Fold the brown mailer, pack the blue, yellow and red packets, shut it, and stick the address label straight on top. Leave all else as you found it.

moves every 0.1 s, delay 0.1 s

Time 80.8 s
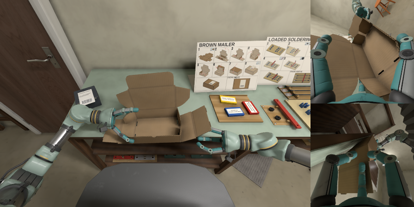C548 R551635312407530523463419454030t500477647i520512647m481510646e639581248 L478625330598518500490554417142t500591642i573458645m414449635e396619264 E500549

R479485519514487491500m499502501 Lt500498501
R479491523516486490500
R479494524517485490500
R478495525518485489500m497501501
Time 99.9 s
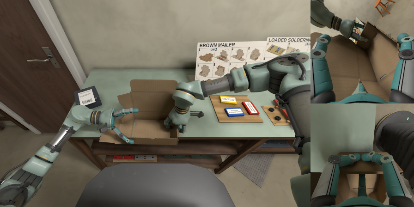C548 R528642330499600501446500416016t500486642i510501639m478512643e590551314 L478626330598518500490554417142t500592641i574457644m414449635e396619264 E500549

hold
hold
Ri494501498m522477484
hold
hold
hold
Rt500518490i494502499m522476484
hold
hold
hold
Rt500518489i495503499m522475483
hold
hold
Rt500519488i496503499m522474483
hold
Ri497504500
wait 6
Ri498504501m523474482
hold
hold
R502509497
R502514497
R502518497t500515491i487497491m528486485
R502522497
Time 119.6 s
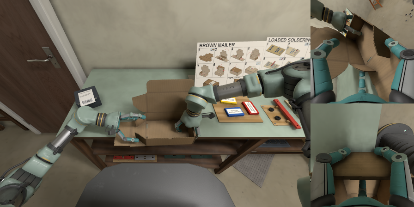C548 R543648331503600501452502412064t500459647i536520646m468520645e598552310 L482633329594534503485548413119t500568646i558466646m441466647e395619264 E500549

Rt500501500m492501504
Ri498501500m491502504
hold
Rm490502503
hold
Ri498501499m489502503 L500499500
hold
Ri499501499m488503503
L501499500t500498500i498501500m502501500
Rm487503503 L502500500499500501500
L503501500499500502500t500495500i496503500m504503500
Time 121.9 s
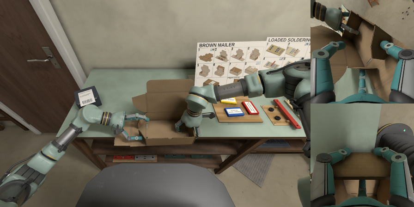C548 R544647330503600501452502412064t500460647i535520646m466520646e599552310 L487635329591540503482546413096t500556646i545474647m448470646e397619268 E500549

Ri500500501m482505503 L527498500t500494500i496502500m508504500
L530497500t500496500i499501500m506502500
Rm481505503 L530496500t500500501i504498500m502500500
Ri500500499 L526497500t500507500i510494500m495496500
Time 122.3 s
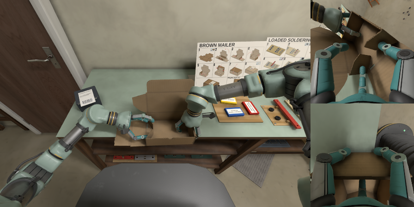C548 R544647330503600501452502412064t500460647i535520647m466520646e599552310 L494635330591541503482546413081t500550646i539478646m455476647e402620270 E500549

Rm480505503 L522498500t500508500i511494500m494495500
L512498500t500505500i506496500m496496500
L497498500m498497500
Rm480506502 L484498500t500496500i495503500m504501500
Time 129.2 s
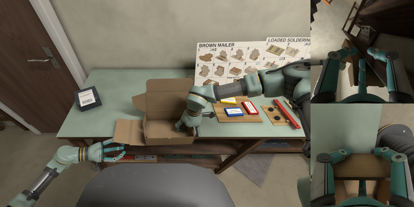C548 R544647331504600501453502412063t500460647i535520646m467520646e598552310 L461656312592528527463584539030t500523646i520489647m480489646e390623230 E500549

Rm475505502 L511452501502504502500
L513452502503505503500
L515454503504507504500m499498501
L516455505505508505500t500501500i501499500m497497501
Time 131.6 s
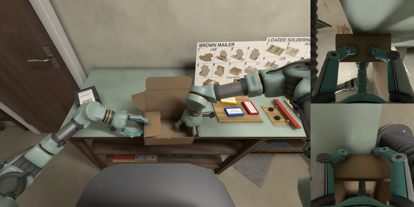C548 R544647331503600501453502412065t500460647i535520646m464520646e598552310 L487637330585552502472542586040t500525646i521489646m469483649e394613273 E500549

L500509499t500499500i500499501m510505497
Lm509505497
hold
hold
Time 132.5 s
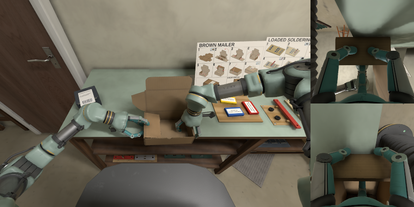C548 R544647331503600501453502412065t500460647i535520646m464520646e598552310 L486638330585553503471542586042t500525646i523489647m469482648e394614272 E500549

L501484501499500504500t500508500i506494500m502502498
L502484501500500504500i505494500m502502499
Rm479506502 L502485501500500506500t500506500i507494500m498499499
L503486501500500508500t500504500i506495500m496498500
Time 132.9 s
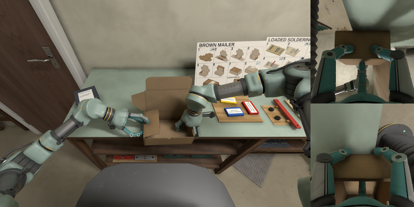C548 R544647331503600501453502412065t500460647i535520646m464521647e598552310 L487634330582557502470541586051t500534646i530483647m472484646e394611275 E500549

L504489500499500512500t500504500i506495499m494497500
L506493500499500515500t500504500i505496499m495497500
L507496500499500519500t500504500
L507499500499500522500t500503500i500501500
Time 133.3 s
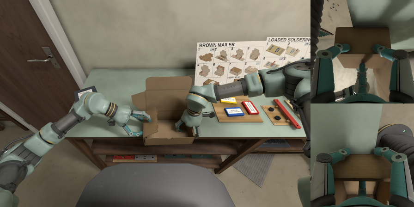C548 R544647331503600501453502412065t500460647i535520646m464520646e598552310 L488631330574567502465537586065t500539646i537478646m466481646e394607281 E500549

L507500500500500525500t500502500i498502501m498499501
L507502500500500528500t500499500i500501501m500500501
L507504501499500530500m501500500
L507506501499500531500t500499500i499501500m500499500
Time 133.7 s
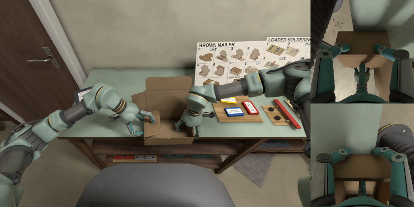C548 R544647331503600501453502412065t500460647i535520646m464520646e598552310 L490632330554584501456527586066t500541646i537479647m465480647e399599292 E500549

L506509501499500531500i498501500m500499500
L506512500499500532500
L505517500499500532500m499500500
L505520500500500530500
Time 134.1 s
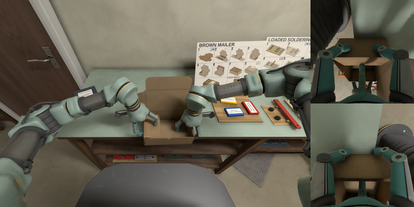C548 R544647331503600501453502412065t500460647i535520646m464521646e598552310 L491636330523597500450512586065t500540646i535480647m465479646e410589305 E500549

L502517500500500522500
Lm500501501
Rm480506502
L499501500500500502500m501501501
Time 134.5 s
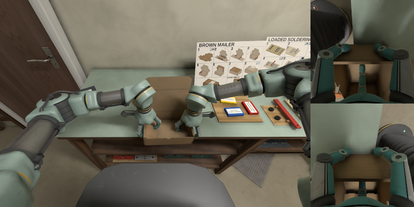C548 R543647331503600501453502412065t500460647i535520646m464521646e598552310 L491641330500600500448500585066t500540646i535480647m464479647e422583313 E500549

hold
hold
L498503500t500497500i497501500e500497501
L498506500t500494499i492505498m508505498e499496501
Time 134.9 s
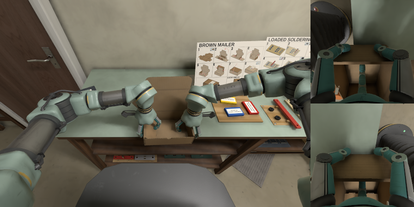C548 R544647331503600501453502412065t500460647i535520646m464521646e598552310 L491641330499600500448500585065t500540646i535480647m464480647e423583313 E500549

Rm481505502 L497508500e499499500
L497509500t500494499i493504498m509505498
L497508500t500495499i494502499
L496507500i495502500m506504499
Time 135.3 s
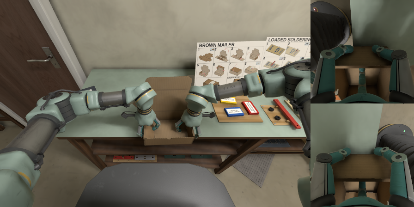C548 R544647331503600501453502412065t500460647i535520646m464521646e598552310 L491643330499600500448499585052t500535646i529485645m470482646e423582313 E500549

L496505500t500495499i495502499m506504499
L496502500t500495500i494502499m507504499
Rm482505502 L495500500t500494499i493503498m507505498
L495499500t500494499i493504498m508505498
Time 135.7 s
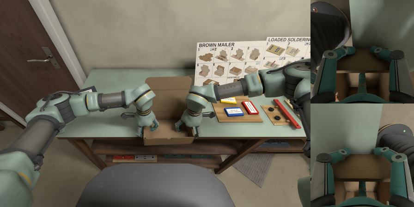C548 R544647331503600501453502412065t500460647i535520646m464521646e598552310 L490645330499600500448500585041t500529645i524487644m475485645e422583313 E500549

L495498500t500493499i492504498m510506498
Lt500494499i492504498m511507497
Lt500493498i491504497m513507496
Rm485504503 Lt500492498i490504497m514508495
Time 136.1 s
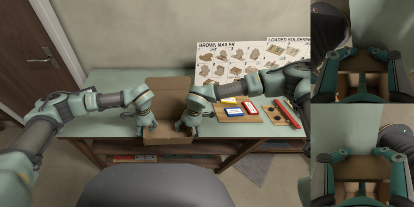C548 R543647331503600501453502412067t500460647i535520646m462521646e598552310 L489645330499600500448500585032t500524645i519491644m476486646e421583312 E500549

Rm486504503 Lt500492497i490504496m515509494
Rm487504503 Lt500492497i490504496m515509493
Lt500492496i490503495m516510492
Rm488503502 Lt500491496i489503495m517510492
Lt500491496i489503495m518511491
Rm489503502 Lt500490495i488504494m519511490
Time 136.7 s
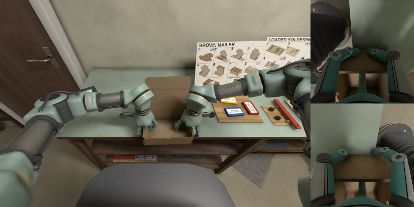C548 R543647331503600501453502412066t500460647i535520646m462521647e598552310 L489645330499600500448500585027t500522644i516494643m477487645e421583312 E500549

Li487504494m520512490
Lt500489495i487504493m521512489
Rm490503502 Lt500488495i486504493m522513489
Lm523513488
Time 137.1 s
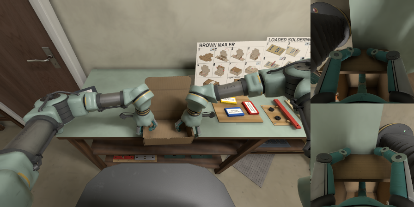C548 R543647331503600501453502412066t500460647i535520646m462521647e598552309 L489645330499600500448500585025t500521644i514496642m478487645e421583312 E500549

Rm491503502 L500498499t500487494i485504492m524514487
Li485504491m524515486
Rm491502502 Lt500487493i485504491m524515486
Lt500487493i485504491m523514486
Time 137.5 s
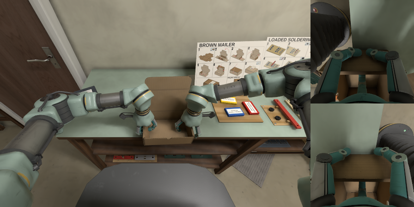C548 R543647331503600501453502412066t500460647i535520646m463521647e599552309 L489645330499600500448500585019t500518643i512497641m481489645e421583312 E500549

Rm492502503 Lt500488494i486504492
Lt500485494i483505491m520511487
Lt500485493i483505490
Lm521512486
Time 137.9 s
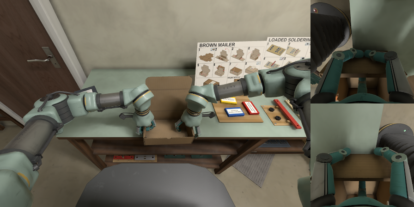C548 R543647331503600501453502412065t500460647i535520646m464520647e599552309 L488645330499600500448500585007t500514641i508501638m489494641e421583312 E500549

Lt500486492i484504490
Rm492503502 Lm521513485
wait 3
Rm492502502
hold
Rm493502502
hold
hold
L503501499
L503505499
L503508499
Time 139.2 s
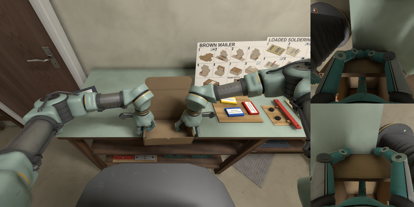C548 R543647331503600501453502412065t500460647i535520646m464521646e599552309 L488645330499600500447499585006t500513642i507502639m489493642e421583312 E500549

Rm494502503 L503510499
L503510499
hold
hold
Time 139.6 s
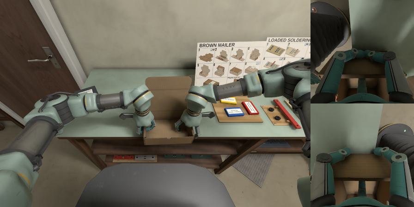C548 R543647331503600501453503412065t500460647i535520646m464520647e599552310 L489646331500600501447499585005t500512641i507503638m490493642e422584312 E500549

hold
hold
Rm494504502 L503512498
L503515498
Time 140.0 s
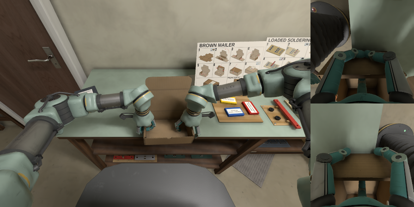C548 R543647331503600501453502412065t500460647i535520646m465519647e599552310 L489646331500600501447499585005t500512641i507503638m490493642e422584312 E500549

L503517498
L503518498
L503518498
hold
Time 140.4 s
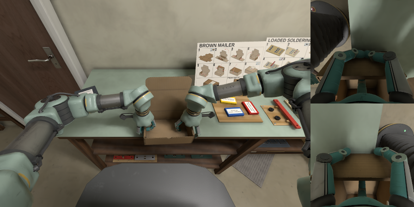C548 R544647332503600501453503412065t500460647i535520646m464519647e599552311 L489646332500600502447499585005t500512641i506503637m490492641e422584313 E500549

hold
Rm495505502
Li485502492m519513488
hold
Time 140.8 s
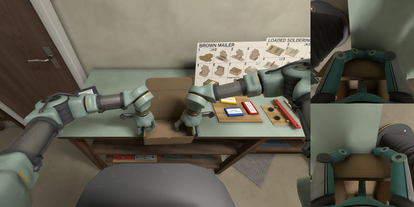C548 R543647332503600501453503412065t500460647i535520646m464520647e598552311 L489647332500600502447499585005t500512641i506503637m490492640e422585313 E500549

hold
Rm495505502 L503513497t500489495i488500494m516512490
L503510497t500495499i494497499m510508496
L503507498t500500501i500493503m504505500
L503504498i502495503m502502501
Rm495505503 L504500498i500499500m502501499
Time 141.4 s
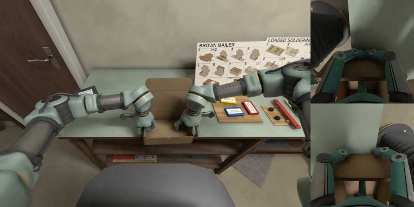C548 R543647332503600501453502412065t500460647i535520646m465520646e598552311 L489647331500600501447499585007t500513642i507503638m489492641e422585312 E500549

L504495498t500499499i498502498m502500498
Rm494504503 L504493498t500501499i499501498m501499498
L504490498t500499499m502500498
L504485499t500500499i500499500m500499499
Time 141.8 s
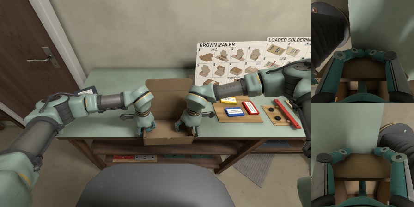C548 R543647331503600501453502412065t500460647i535520646m465521646e599552310 L489647330499600500448499585010t500515642i508503638m488492641e422584312 E500549

Rm494504503 L503479499t500506501i508492504m493496502
R502507496499500497500 L503473499t500514502i518486506m483492504
Rm494503503 L502470499t500512503i518484507m486494505
L501470500t500516502i519481505m487494503
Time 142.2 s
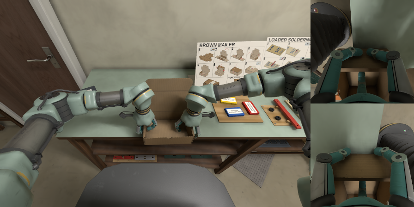C548 R543647331503600501452502412065t500460647i535520646m465521647e598552309 L489642330499600500448500585025t500524644i516497641m482488643e422581313 E500549

L501470500t500509502i509490503m493497502
Rm495504502 L501470500m495497501
L502472499t500503500i503499500m495497501
L506477499t500502500i502499500
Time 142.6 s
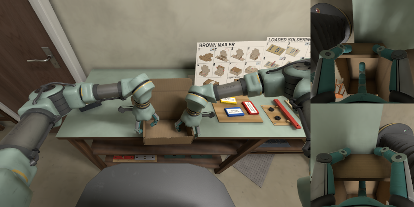C548 R543647331503600501452502412065t500460647i535520646m464520647e598552310 L489632330499600500448499585057t500537647i532481647m470482646e421575315 E500549

L511484499t500503500i503499500m496498500
Rm495504502 L514494500i502499500
L513503500t500501500
L509512500
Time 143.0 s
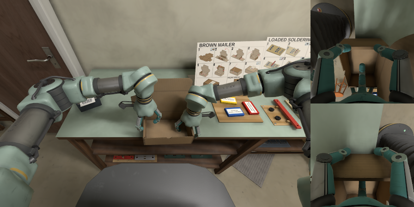C548 R543647331503600501452502412065t500460647i535520646m464520647e598552310 L492627330499600500448499585064t500540647i534480647m465480647e424571316 E500549

L505516500
Rm496504502 L502513499
L500510499
hold
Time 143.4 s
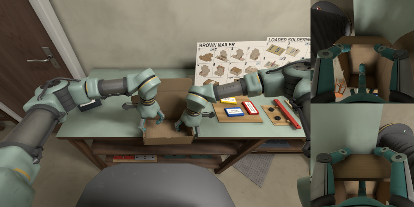C548 R543647331503600501452502412065t500460647i535520646m464520647e598552310 L494629330499600500448499585065t500540646i535480646m465480646e426573317 E500549

hold
hold
Rm497505502 L493499501m501500500
Rt500501500m499502501 L487493501m501501500
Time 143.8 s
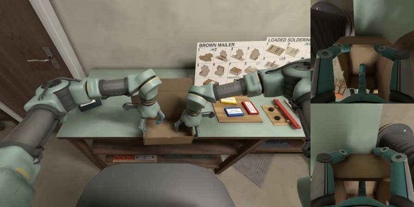C548 R543647331503600501452502412065t500460647i535520646m464520647e598552310 L495629331498600500448499585065t500541646i535480645m465480646e427573317 E500549

R502504498499500498500i499499500m502500500 L483498501i500500501
R502500498500500499500t500501500 L483508500t500499500i500501500m502501500
R503493499500501500500 L487523499i499501500
R503487500500501501500 L493533498t500497500i497501500m503501500
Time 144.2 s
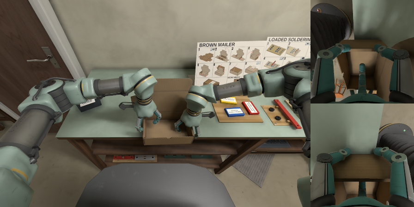C548 R543647330503600500453501412064t500461647i534520646m464520646e598552309 L490629330499600500448500585064t500540647i535480646m466480647e423573315 E500549

R501484501500501502500t500501500i499500500m502499500 L499534498t500499500i499500500m501500500
R497485501 L503528499t500499500i499501500m501501500
R494490505t500503500i498499500m502498500 L505518504t500497500i498502500m502501500
R491495510500500501500t500501500i499499500m501499500 L503510511501501500500t500499500i499501500m501501500
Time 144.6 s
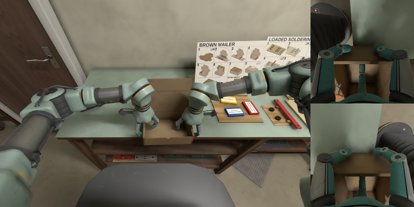C548 R543644331501600500452501412062t500462647i534519646m466520646e600550308 L489640330499600500448500585060t500538647i533481646m468481647e421579313 E500549

R490497520t500501500i499499500m501499500 L499504521t500499500m501501500
R489499527500501500500t500501500m501500500 L494501529500501500500t500499500i499500500m501501500
R488498533 L491499535500501500500
R488499535t500502500i499500500 L490499537
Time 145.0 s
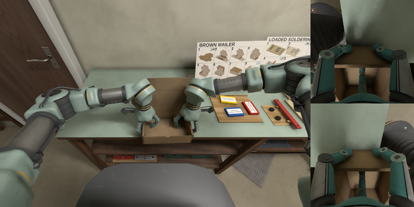C548 R541643336500600500451500413059t500463647i533519646m467519646e597550310 L489642336499600500449499586057t500537647i532482646m469482647e423580313 E500549

R488498536500501500500 L489499538t500499500
R488499536 L489498538501502500500m501500500
R488498536501501501500m501499500 L489498538
R488499535 L489498537
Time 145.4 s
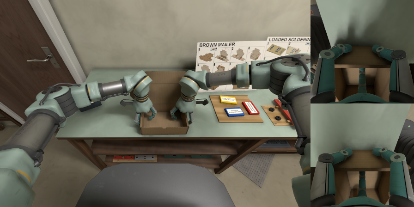C548 R538643347501600499450500413058t500464647i533518646m468519646e590551313 L486642348499600500449500586056t500536647i532482646m470482646e425577314 E500549

R490499529501501500500i498499500 L491499531
R492498522 L493498524i498501500
R495498513t500502499m501500500 L496498514
hold
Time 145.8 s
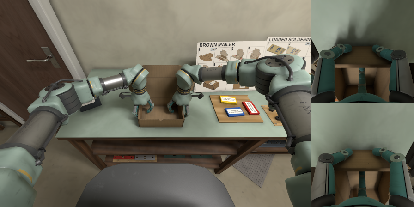C548 R535643357501600500449500414057t500464647i532518646m469518646e583553315 L483642358499600500451499587056t500536647i532482646m470482646e428575316 E500549

L500499502500501500500t500498500
Rt500502500
hold
hold
